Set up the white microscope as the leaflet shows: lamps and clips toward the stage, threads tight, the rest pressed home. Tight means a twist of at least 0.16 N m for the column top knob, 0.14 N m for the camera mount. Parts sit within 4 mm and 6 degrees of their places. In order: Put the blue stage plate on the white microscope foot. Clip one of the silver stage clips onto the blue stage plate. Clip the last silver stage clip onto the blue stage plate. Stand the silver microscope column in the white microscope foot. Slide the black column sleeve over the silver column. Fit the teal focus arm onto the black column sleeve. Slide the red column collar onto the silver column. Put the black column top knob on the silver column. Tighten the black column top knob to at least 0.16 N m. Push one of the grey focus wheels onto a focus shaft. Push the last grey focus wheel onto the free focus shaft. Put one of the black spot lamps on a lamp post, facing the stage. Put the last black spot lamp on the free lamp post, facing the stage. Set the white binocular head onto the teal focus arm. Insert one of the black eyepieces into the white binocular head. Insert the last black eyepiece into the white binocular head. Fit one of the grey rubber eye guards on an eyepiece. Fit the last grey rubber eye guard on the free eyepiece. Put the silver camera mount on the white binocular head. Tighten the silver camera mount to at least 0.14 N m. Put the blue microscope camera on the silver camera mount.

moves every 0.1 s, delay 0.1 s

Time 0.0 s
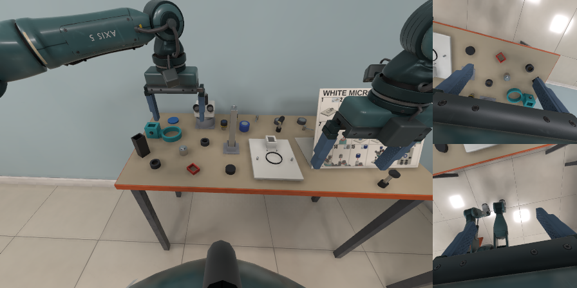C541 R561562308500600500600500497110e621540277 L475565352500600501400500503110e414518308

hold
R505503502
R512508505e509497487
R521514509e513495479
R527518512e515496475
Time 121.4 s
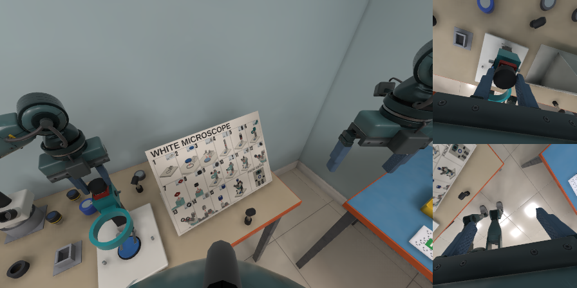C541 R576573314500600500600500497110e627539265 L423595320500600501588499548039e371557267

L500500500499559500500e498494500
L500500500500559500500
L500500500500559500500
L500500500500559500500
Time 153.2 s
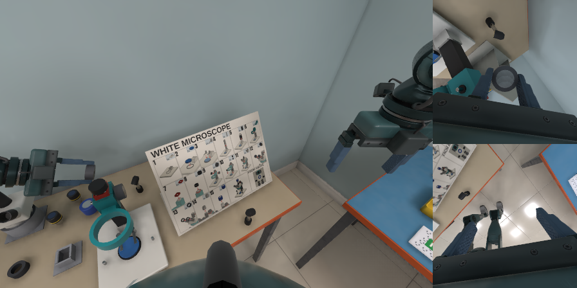C541 R576573314500600500600500497110e627540265 L408600335568556548498436577043e364540242

L500513457486487473500e500496474
L503517459486488475500
L504517463487490477500
L508513475490493483500
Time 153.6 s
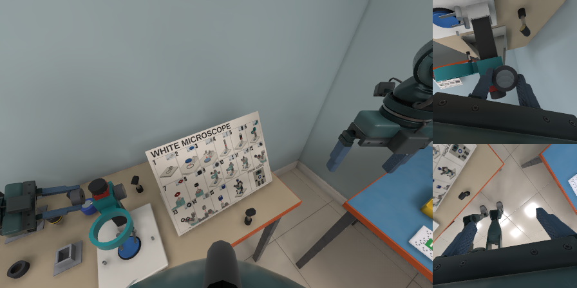C541 R576573314500600500600500497110e627540265 L407605317576539552462462584043e364537230

L511508489494496490500
L508504497
L503501499
L500500500500500500500
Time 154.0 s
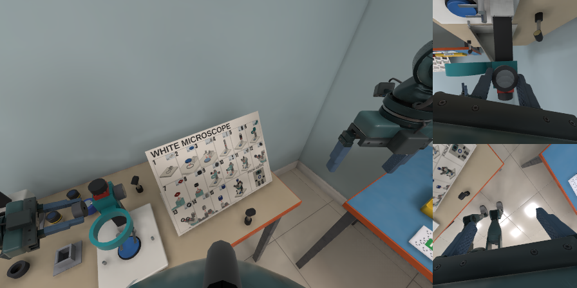C541 R576573314500600500600500497110e627540265 L411609312578533553453474584043e364537230

L500500500
hold
hold
L502499502
L503498504
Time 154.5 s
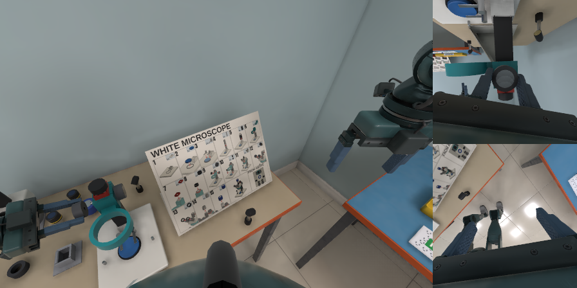C541 R576573314500600500600500497110e627540265 L411609312578533553453474584043e364537230

L503497505
L503498504500501500500
L504498504
L504499504
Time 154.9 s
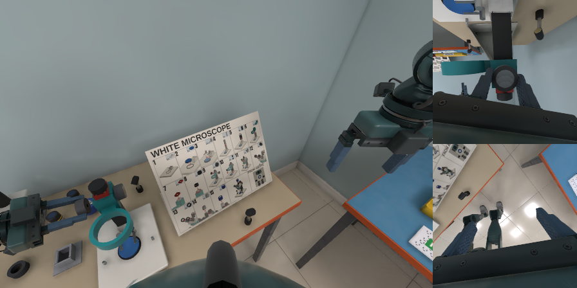C541 R576573314500600500600500497110e627540265 L412608314578533553454474585043e364537231

L504499503
L505499503
L505499503
L505500503
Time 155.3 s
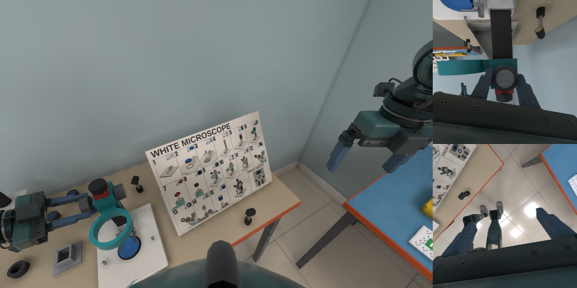C541 R576573314500600500600500497110e627540265 L414607316578533553454474585043e364538232

L505500503
L505500503
L505500503
L504500502
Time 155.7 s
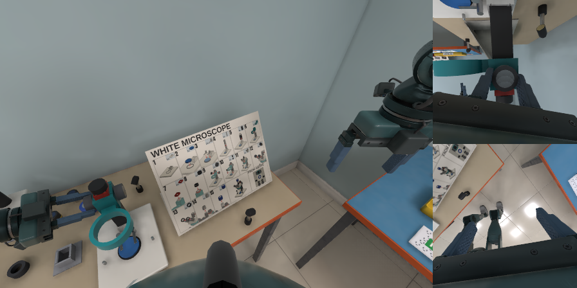C541 R576573314500600500600500497110e627540265 L416607317578533553454474585043e364538233

hold
hold
L502500501
L501500500500500500515
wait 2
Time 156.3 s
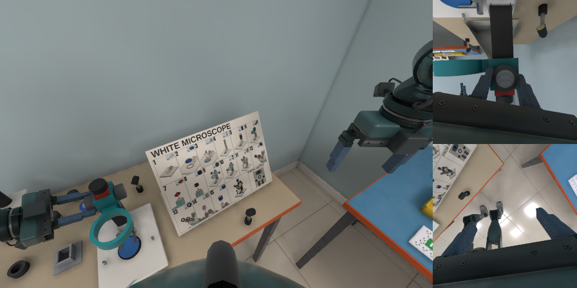C541 R576573314500600500600500497110e627540265 L416607317578533553454474585044e364538233

hold
L497500499
L490496494
L482493490500501502500
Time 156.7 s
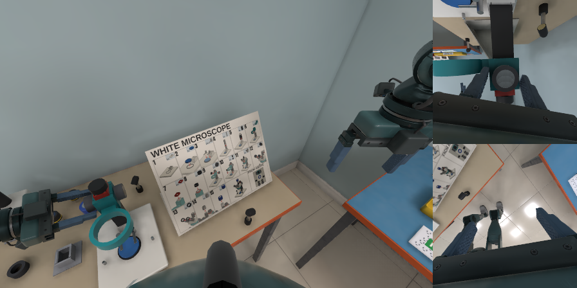C541 R576573314500600500600500497110e627540265 L417607317578533553454474585058e364538233

L476495498501504511500
L473498511503509520503
L476502524503512527500
L482505531503514530496
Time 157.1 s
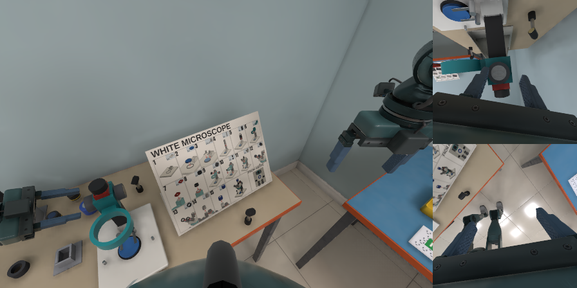C541 R576573314500600500600500497110e627540265 L407605317576544549464465587059e364536230

L491505533502517531500
L498505533500519530496
L505505533498521528500
L511505533497523527500
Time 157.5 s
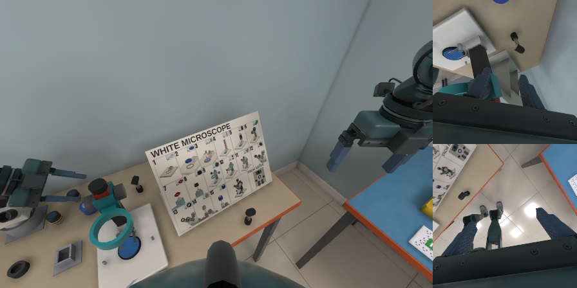C541 R576573314500600500600500497110e627540265 L403607328563569536498455589052e364539242

L513504533496523527500e512513557
L513503533496523527496
L513503531496524526500
L516506528494525525500
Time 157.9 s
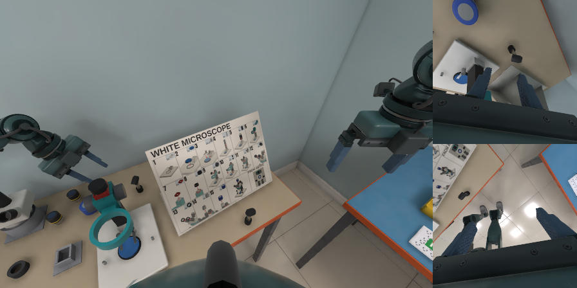C541 R576573314500600500600500497110e627540265 L407608342539591515543467584049e369545265

L518508524492525523500
L521511520489526522500
L524514515487526520500
L526516511485525518503
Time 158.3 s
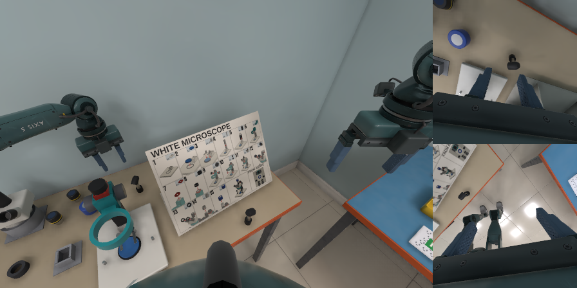C541 R576573314500600500600500497110e627540265 L415612355503600495581501559048e384547289

L525517508484524517500
L523517506485522515495
L515518502489516511500
L506518499494509506500
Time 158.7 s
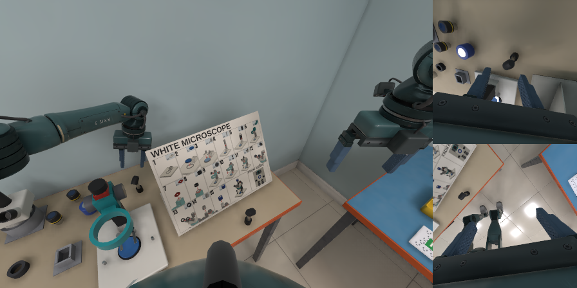C541 R576573314500600500600500497110e627540265 L425618358476595479591530528051e406550307

L499511499498504502500
L499505500
L500501500
hold
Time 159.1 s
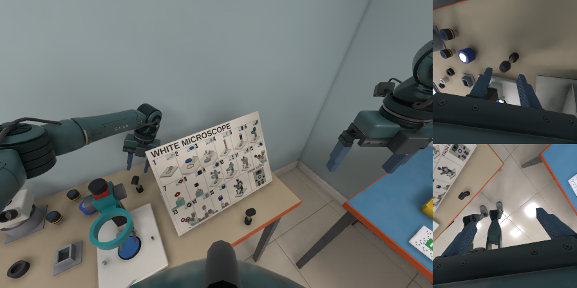C541 R576573314500600500600500497110e627540265 L427624358465590475591539514046e412553309

hold
hold
L498507497500505500503
L496514494500510500495
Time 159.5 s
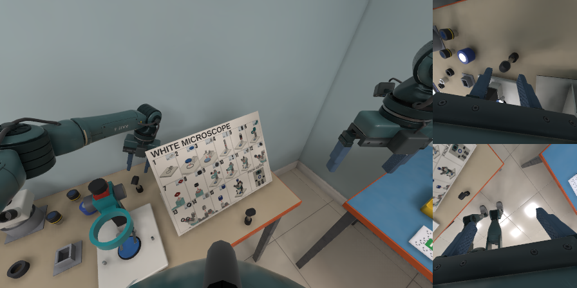C541 R576573314500600500600500497110e627540265 L427624358465590475591539513047e412553309

L493520493500508500500
L491521494500504500491
L492520495
L493516496
